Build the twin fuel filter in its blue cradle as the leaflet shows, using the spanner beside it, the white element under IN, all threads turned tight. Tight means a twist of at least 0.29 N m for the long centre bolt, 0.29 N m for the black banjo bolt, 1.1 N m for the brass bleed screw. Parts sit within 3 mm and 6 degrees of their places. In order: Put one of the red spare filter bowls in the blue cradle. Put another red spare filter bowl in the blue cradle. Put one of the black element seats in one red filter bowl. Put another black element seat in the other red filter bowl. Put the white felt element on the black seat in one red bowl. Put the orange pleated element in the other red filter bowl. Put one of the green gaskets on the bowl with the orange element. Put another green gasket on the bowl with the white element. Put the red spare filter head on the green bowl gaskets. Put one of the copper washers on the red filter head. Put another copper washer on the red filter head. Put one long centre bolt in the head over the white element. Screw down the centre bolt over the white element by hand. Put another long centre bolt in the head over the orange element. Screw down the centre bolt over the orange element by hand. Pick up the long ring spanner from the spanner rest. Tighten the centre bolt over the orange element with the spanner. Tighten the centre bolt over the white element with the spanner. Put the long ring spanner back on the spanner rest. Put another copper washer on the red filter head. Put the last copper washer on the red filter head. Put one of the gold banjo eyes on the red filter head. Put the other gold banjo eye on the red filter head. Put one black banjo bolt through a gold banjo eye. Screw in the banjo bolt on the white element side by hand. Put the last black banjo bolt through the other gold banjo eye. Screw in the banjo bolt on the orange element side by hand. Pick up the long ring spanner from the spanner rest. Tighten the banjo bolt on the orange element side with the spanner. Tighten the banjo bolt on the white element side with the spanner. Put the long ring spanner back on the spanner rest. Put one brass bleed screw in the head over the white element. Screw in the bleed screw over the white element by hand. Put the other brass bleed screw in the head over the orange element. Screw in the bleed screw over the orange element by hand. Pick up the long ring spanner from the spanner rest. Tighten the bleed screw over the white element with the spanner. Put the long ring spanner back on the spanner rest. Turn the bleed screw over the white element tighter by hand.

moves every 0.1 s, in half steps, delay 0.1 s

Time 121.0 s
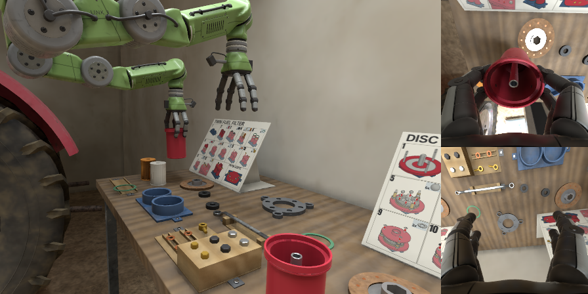C508 R509500436500600501455499589126t518426647i518574647m482574647r482426647e451458387 L453527511500600501554501416064t519540646i518459646m482459646r482539646e392475463

R514534405498512501500e489528451 L509510386498500501500i501547484m501546484r501456486
R513534403498510501500 L508510384i501547484m501547484r502456486
R511534402497510500500 L508510384i502547484m502547484r502456486
R513534403499510498500 L508510384i502547484m502547484r502456486
R514532405500510500500 L508508384498500501500i502547484m502546484r502456486
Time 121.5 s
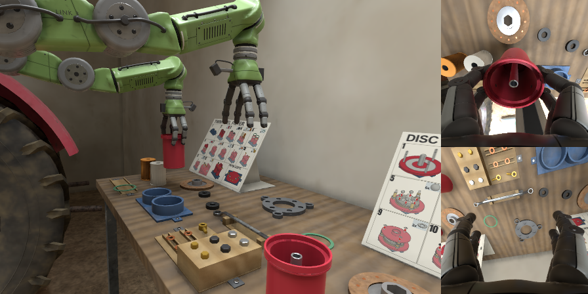C508 R513509411500600501464500593126t518426647i518574647m482574647r482426647e447465374 L455530481500600501554501416064t519540646i518459646m482459646r482539646e385478449

R512534406498510501500 L509510386i502547484m502546484r502456486
R512532406497510500500e494528465 L511510387i502547484m502547484r502456486e493504468
R512534406497510500500e497518482 L511510387498500501500i502547484m502547484r502456486e496508471
R512532406500510500500 L509512388i502547484m502547484r502456486
R511528412500510500500e496524471 L507514392i502547484m502546484r502456486e502496486
